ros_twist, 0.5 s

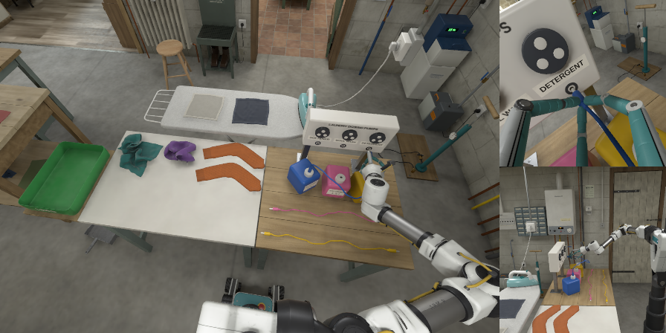R 734 -454 242, 85 -24 -47, -52 -44 -73, 7, tips 0 -11 198, 9 3 199, -8 3 199. Base. Camera 47 -1 1146, 52 9 -85, 15 -99 -1

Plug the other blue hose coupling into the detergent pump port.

twist: {linear: {x: 0.011, y: 0.001, z: -0.005}, angular: {x: 0.00, y: 0.00, z: 0.00}}
gripper: {position: 0.000}
thumb: {thumb_x: 0.000, thumb_y: 0.000, thumb_z: 0.000}
index: {index_x: 0.000, index_y: 0.000, index_z: 0.000}
middle: {middle_x: 0.000, middle_y: 0.000, middle_z: 0.000}
cmd_vel: {linear: {x: 0.000, y: 0.000}, angular: {z: 0.000}}
